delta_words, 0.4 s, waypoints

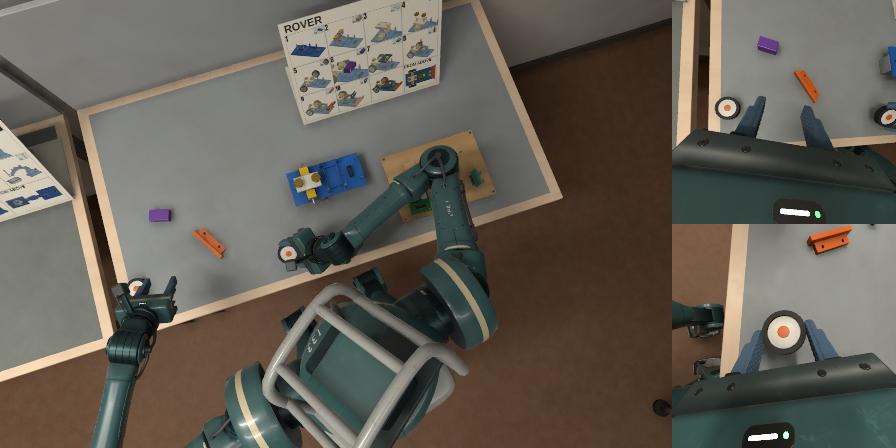R -117 1148 122, -59 81 4, -51 -41 75, 57. L -410 1034 39, -6 79 62, 100 0 9, 50. Base. Camera 2008, 0 99 17, 100 0 0

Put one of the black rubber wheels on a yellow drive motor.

R right 25 up 7 away 36 tipaway 28 ccw 15 tipright 10 close 10 L right 0 B500500500
